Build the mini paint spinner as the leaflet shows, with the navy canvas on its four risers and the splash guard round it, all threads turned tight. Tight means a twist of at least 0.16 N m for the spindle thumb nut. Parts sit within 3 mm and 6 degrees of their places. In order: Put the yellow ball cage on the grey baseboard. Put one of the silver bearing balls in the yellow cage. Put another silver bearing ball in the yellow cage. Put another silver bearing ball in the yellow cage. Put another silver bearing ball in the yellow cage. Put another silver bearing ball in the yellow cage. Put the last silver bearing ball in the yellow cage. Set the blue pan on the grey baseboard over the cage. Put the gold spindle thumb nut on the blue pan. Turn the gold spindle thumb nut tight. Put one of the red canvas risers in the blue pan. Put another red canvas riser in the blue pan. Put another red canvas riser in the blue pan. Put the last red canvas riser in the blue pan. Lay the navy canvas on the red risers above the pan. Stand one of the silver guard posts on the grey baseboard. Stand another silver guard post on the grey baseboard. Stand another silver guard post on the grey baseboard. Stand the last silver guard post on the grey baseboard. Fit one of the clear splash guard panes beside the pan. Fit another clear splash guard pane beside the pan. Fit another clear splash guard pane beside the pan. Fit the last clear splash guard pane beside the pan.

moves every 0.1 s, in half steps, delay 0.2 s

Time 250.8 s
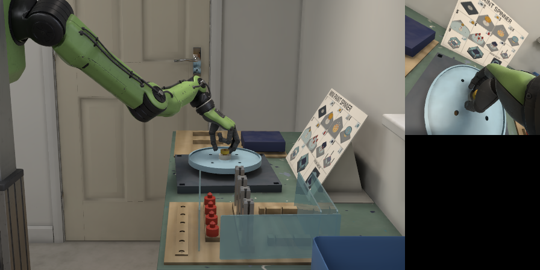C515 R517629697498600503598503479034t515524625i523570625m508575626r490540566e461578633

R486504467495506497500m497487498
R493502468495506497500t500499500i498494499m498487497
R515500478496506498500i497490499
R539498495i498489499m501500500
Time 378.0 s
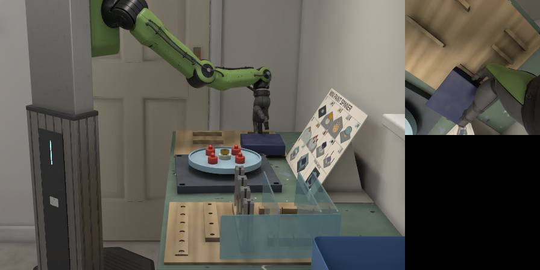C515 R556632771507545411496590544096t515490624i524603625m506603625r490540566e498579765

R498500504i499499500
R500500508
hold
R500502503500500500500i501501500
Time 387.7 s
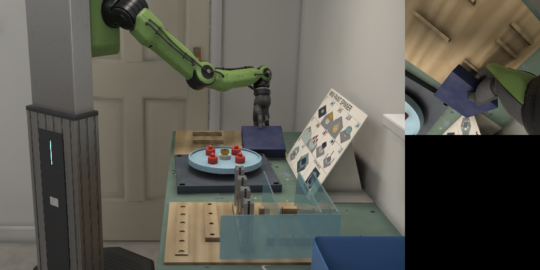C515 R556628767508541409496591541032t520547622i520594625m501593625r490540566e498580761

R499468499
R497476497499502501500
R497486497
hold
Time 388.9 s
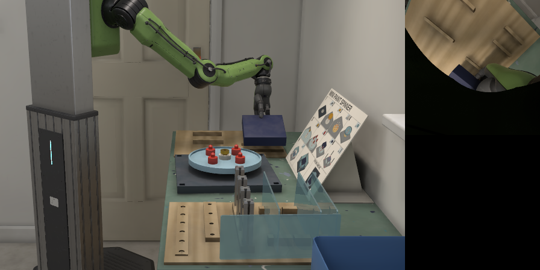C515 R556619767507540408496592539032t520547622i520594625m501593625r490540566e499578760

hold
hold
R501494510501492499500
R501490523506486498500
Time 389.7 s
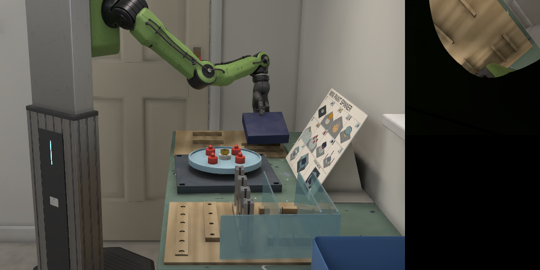C515 R557617772517543411493590542032t521547622i520594625m501593625r490540566e499579761

R501484528506478498500
R501484528504478496500
R500484527506478495500
R497484527506480495500
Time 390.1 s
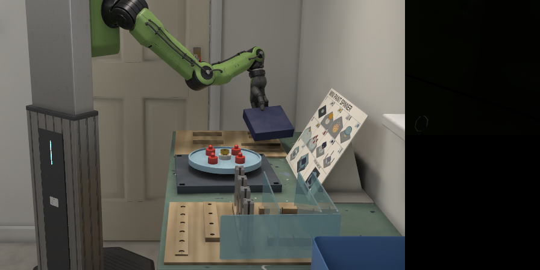C515 R559614779533547418488588546032t521547622i520594625m501593625r490540566e497581762

R497484524505480493500
R497484524503478495500
R496484522503478495500
R495486521503478495500
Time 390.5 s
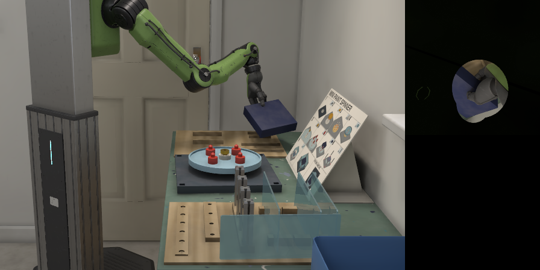C515 R559611785545549426485587548032t521547622i520594625m501593625r490540566e495583762

R493486517502478493500
R495486515502478493500
R494486514500478492500
R491488511500478492500
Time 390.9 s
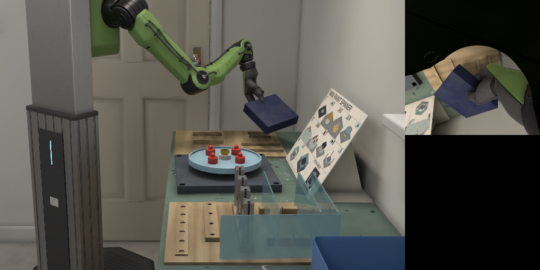C515 R558608790561549437480586547032t521547622i520594625m501593625r490540566e493585761

R491488508499478493500
R490490506499478493500
R490490504499478490500
R487492501498480491500
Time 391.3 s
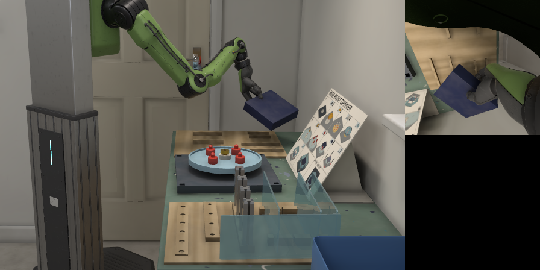C515 R557605794573545449477587544032t521547622i520594625m501593625r490540566e490587758

R487492498498480491500
R486494496496478490500
R486496494495478491500
R485496489495480491500
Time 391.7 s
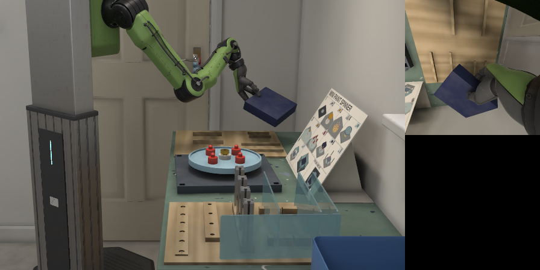C515 R555604795582541459476589540032t521547622i520594625m501593625r490540566e487590754

R485498486494480490500
R485498486494480490500
R482498486494480490500
R481498485492480491500
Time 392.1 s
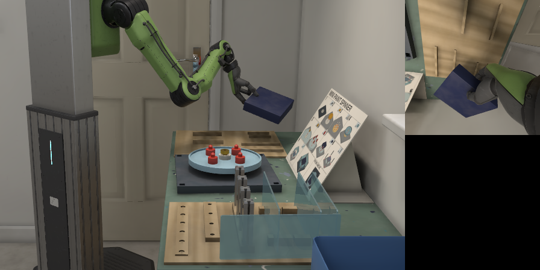C515 R552603793591533473476592531032t521547622i520594625m501593625r490540566e484593746

R483500483492480491500
R483500483492480491500
R483498483492480491500
R480496483492480491500
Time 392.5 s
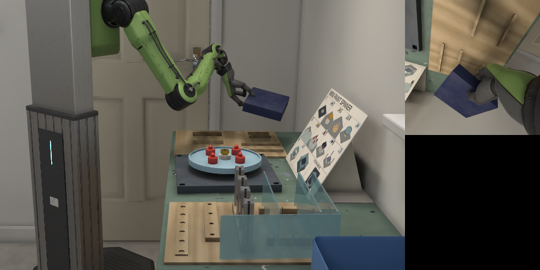C515 R548603791596525486478595523032t521547622i520594625m501593625r490540566e481594737

R480498486492480491500
R480498486492480491500
R481496488492480491500
R479494489491480492500
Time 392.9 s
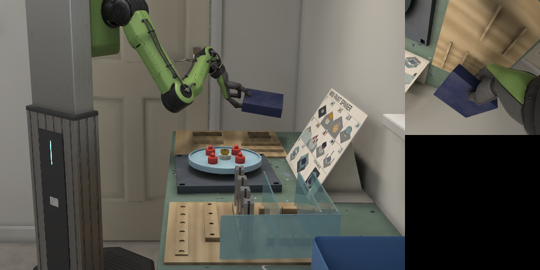C515 R544602788598519499481597514032t521547622i520594625m501593625r490540566e478593728

R478494490491480492500
R478492493492480491500
R479492495495480491500
R479492497493478493500
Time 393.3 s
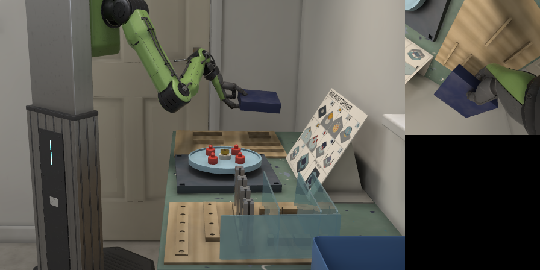C515 R540602787598515512485599506032t521547622i520594625m501593625r490540566e476591718

R477490499493478493500
R477488501495478491500
R477486504495478491500
R477486504496480493500
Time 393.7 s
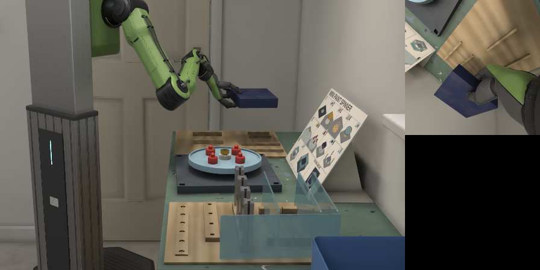C515 R534600787595510529490600499032t521547622i520594625m501593625r490540566e475587710

R480488504496482493500
R483492505496486496500
R490494504
R497496503501498499500
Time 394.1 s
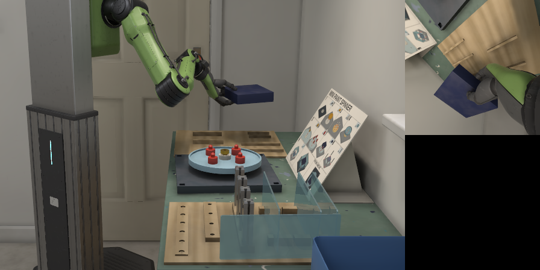C515 R529597788590507542496600494032t521547622i520594625m501593625r490540566e475583704

hold
hold
hold
hold
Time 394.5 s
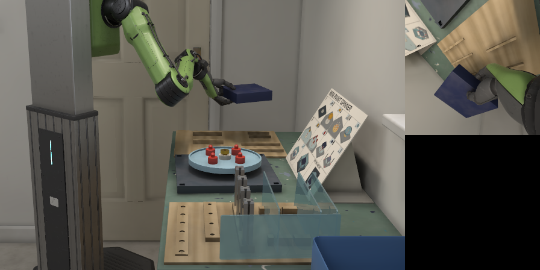C515 R528597789590506544496600494032t521547622i520594625m501593625r490540566e475582703

R503498500
hold
R503496500
R501496501499500499500
hold
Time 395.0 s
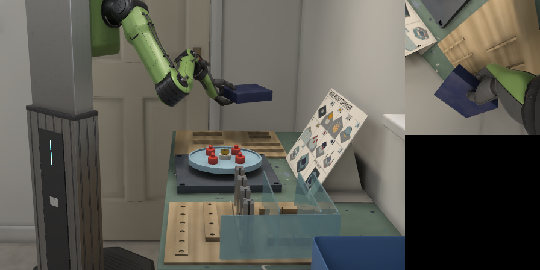C515 R529597789590506544496600494032t521547622i520594625m501593625r490540566e475582703

hold
R500502500
R501510499e503508497
R501516499e504516499
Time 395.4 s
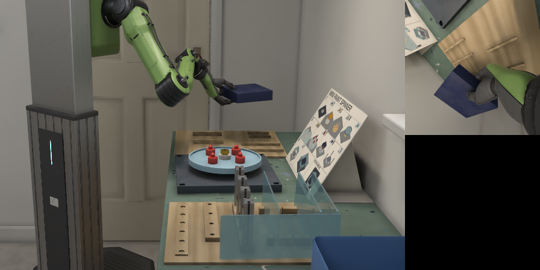C515 R529597789590506544496600493032t521547622i520594625m501593625r490540566e475582704

R500512500e503514500
hold
hold
hold
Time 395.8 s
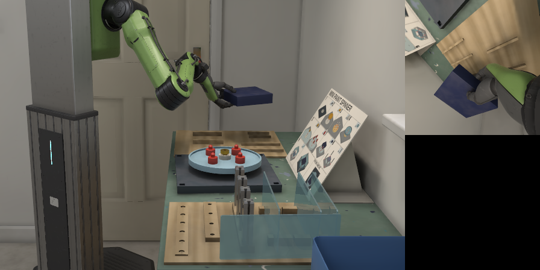C515 R529600789590506544496600493032t521547622i520594625m501593625r490540566e475585704

B500500502
B500500507
B500500510
B499500507
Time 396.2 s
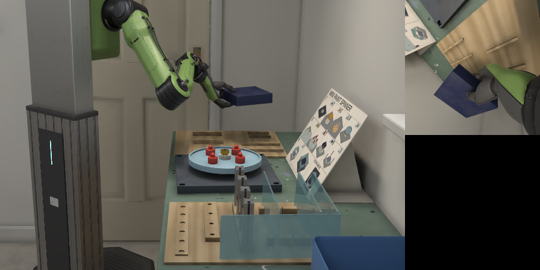C515 R529600789590506544496600493032t521547622i520594625m501593625r490540566e475585704

B490500502
B476500500
B461500500
B450500500
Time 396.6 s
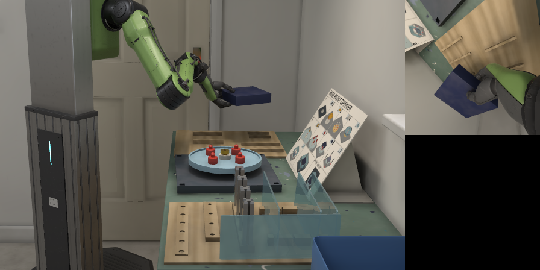C515 R528600791589506546496600493032t521547622i520594625m501593625r490540566e475585704

B445500499
B446500499
B453500500
B464500500
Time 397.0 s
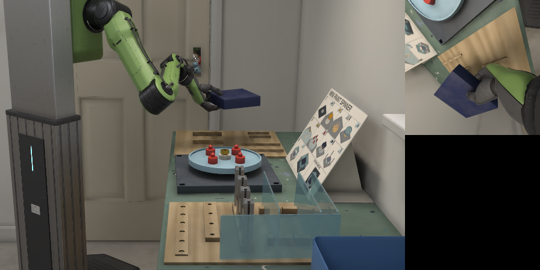C515 R514599771589506546497600493032t521547622i520594625m501593625r490540566e464585688

B479500500
B493500497
B500500488
B501500473
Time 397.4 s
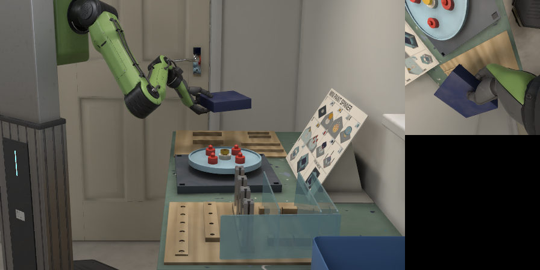C515 R506599760589506546497600494032t521547622i520594625m501593625r490540566e455585675

R500498497 B500500458
R498496491 B500500446
R498496494501500499500 B500500437
B500500431
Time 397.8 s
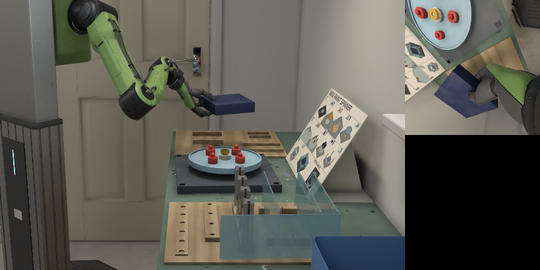C515 R509600748593506537496600494032t521547622i520594625m501593625r490540566e450585669

R503498500 B500500428
B500500428
B500500431
B500500438
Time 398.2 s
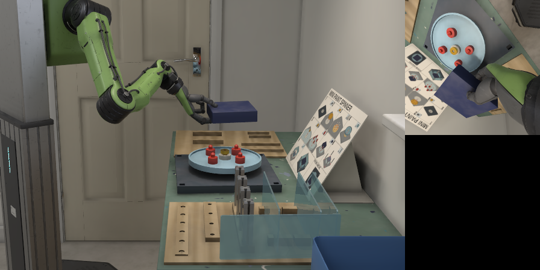C515 R510600722598506520495600495032t521547622i520594625m501593625r490540566e436584653

B500500449
R501498504 B500500462
B500500475
hold
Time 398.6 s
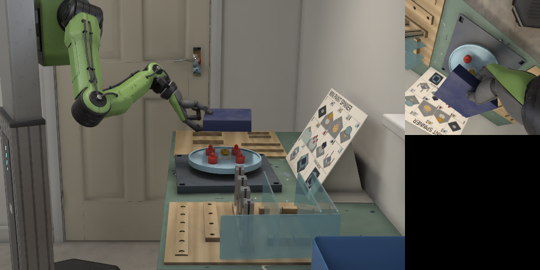C515 R505600694600506500494600496032t521547622i520594625m501593625r490540566e421584641

R503496503
hold
hold
hold
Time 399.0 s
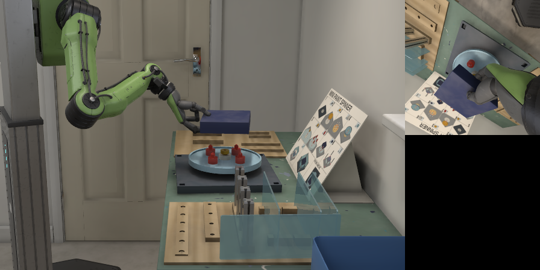C515 R504599691600506497494600496032t521547622i520594625m501593625r490540566e417585640

hold
R504504502500496497500
R505510503503492495500
R501512504503488495500
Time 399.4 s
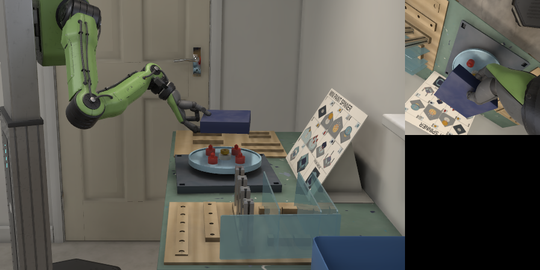C515 R504599691600506497494600496032t521547622i520594625m501593625r490540566e417585641

R494516502503484497500
R493532498500484500500
R498548494497484503500
R500548492496486501500
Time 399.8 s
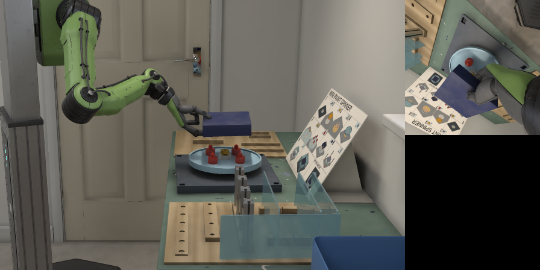C515 R504603692600504507496600498032t521547622i520594625m501593625r490540566e416580636

R499540490496488501500
R499522493
R499506499
hold
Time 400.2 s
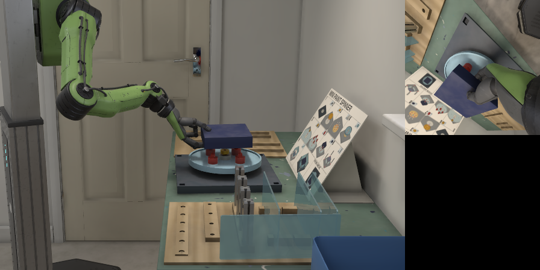C515 R504613690598506516494600495032t521547622i520594625m501593625r490540566e413577633

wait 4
R501498501
hold
hold
R503510503500500500500
R501522504499500501500
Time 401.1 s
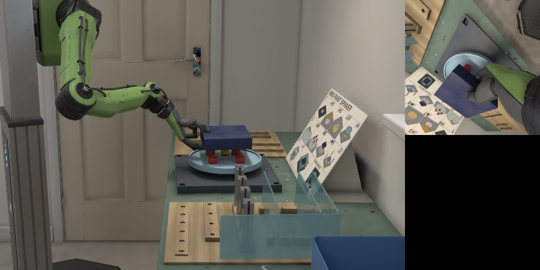C515 R504613690598507517494600495032t521547622i520594625m501593625r490540566e412577632

R500522503
R501518501
R503514500500500500500
R501514499
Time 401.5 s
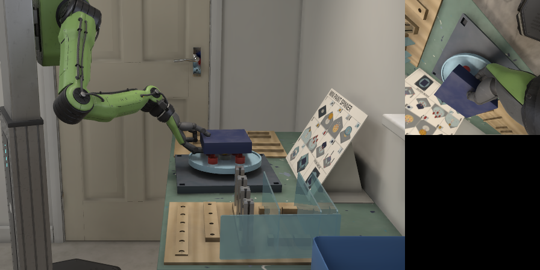C515 R504617691598508517493600494032t521547622i520594625m501593625r490540566e410581635

R500512500500500500500
R501510501
R501506501
hold
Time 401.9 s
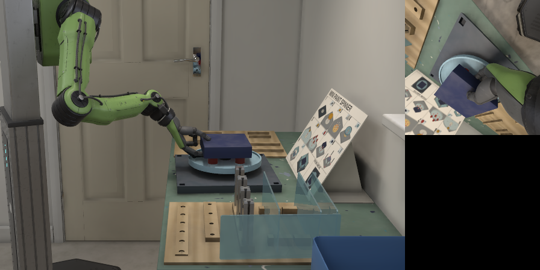C515 R504621691598509517492600494032t521547622i520594625m501593625r490540566e408583637

hold
Rm501489499
hold
hold
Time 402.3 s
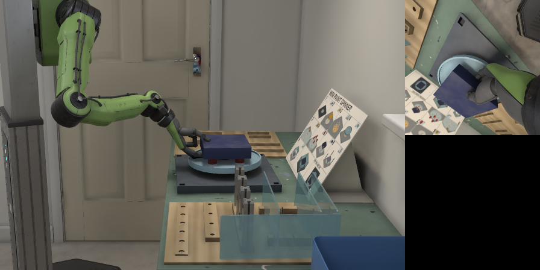C515 R504621691598509517492600494032t521546622i520594625m501593625r490540566e408584638

hold
hold
hold
hold
